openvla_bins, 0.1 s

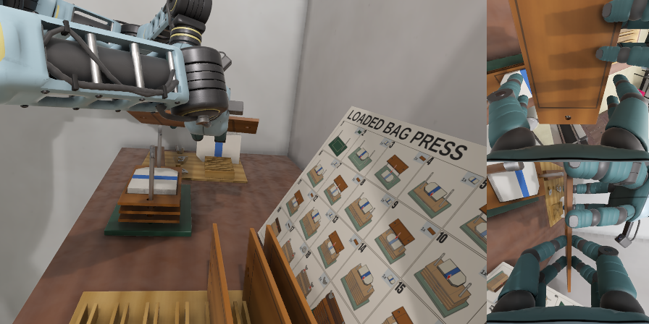R -53 -76 625, 0 5 100, 9 -99 5, 0, tips 19 -6 130, 19 9 130, -19 8 131, -19 -6 131. L -125 -85 671, -10 99 -11, 1 -11 -99, 112, tips 19 72 128, 19 -72 128, -19 -72 128, -19 71 128. Base. Camera 333, 10 -96 -27

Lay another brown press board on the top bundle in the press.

128 128 128 128 128 128 0 128 128 128 128 128 128 128 128 128 128 128 128 128 128 128 128 127 127 255 128 124 129 128 133 129 128 133 129 128 123 129 128 128 128
